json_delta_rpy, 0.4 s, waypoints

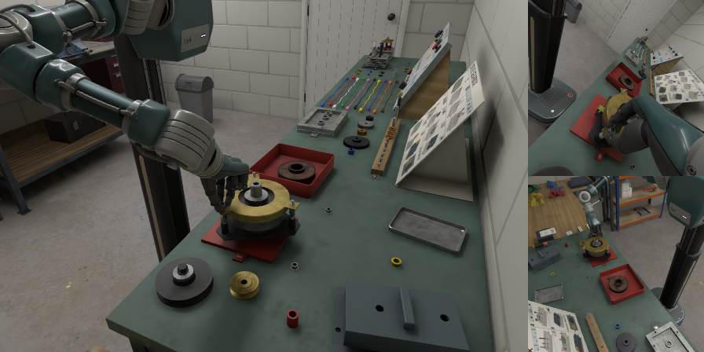R 380 -343 124, -1 5 -100, -3 100 5, 5, tips 16 33 125, 25 53 126, 7 53 124, -10 43 56, -22 42 51. Base. Camera 713 -848 534, -37 78 -51, 91 42 -2

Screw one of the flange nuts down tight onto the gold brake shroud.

{"arm": {"position": {"x": 0.8, "y": -1.2, "z": -0.4}, "rotation": {"roll": -2.4, "pitch": -0.2, "yaw": 6.8}, "grip": 0.12, "thumb": {"thumb_x": -0.2, "thumb_y": -3.5, "thumb_z": 0.1}, "index": {"index_x": 0.1, "index_y": 4.0, "index_z": 0.1}, "middle": {"middle_x": 0.0, "middle_y": 4.0, "middle_z": 0.6}, "ring": {"ring_x": -0.4, "ring_y": -0.4, "ring_z": -0.3}, "little": {"little_x": 0.4, "little_y": 0.0, "little_z": -0.1}}, "base": {"forward": 0.1, "left": 0.0, "turn_left": 0.0}}
